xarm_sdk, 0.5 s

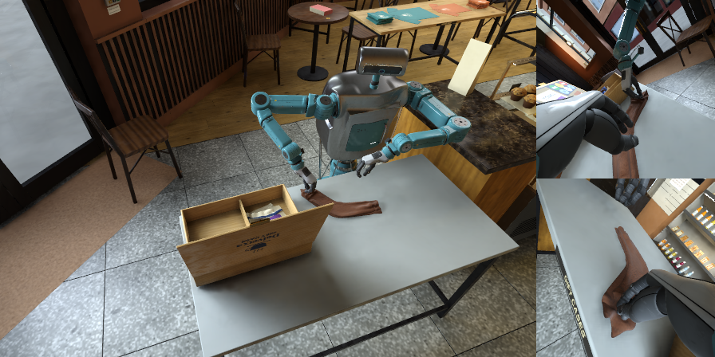R 337 -383 17, -1 -1 -100, 85 53 -1, 0, tips 16 48 123, 22 56 124, 5 45 124. L 395 -141 118, -1 -24 -97, 2 97 -24, 15, tips 15 -32 125, 21 -62 125, 4 -62 126. Base. Camera 1330 -827 1162, -69 17 -70, 25 97 -2
right.set_servo_cartesian([336.7, -382.9, 17.0, -179.3, 0.0, 122.3])
right.set_gripper_position(0)
right.move_thumb(15.9, 48.3, 123.0)
right.move_index(21.7, 56.3, 124.4)
right.move_middle(4.7, 44.6, 124.1)
left.set_servo_cartesian([395.0, -140.5, 117.5, -166.1, 0.0, 178.6])
left.set_gripper_position(132)
left.move_thumb(15.1, -31.8, 124.6)
left.move_index(20.9, -61.7, 125.5)
left.move_middle(4.0, -61.7, 125.7)
base.move(0.0, 0.0, 0.0)

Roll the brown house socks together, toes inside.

right.set_servo_cartesian([347.3, -375.9, 39.7, -169.1, 0.1, 122.3])
right.move_thumb(16.9, 62.9, 116.6)
right.move_index(20.0, 46.6, 120.1)
right.move_middle(4.9, 39.7, 121.3)
left.set_servo_cartesian([395.2, -140.5, 117.5, -166.1, 0.0, 178.6])
left.set_gripper_position(134)
left.move_thumb(15.0, -32.0, 124.5)
left.move_index(21.0, -61.6, 125.5)
left.move_middle(4.0, -61.6, 125.7)
base.move(0.0, -0.1, 0.0)
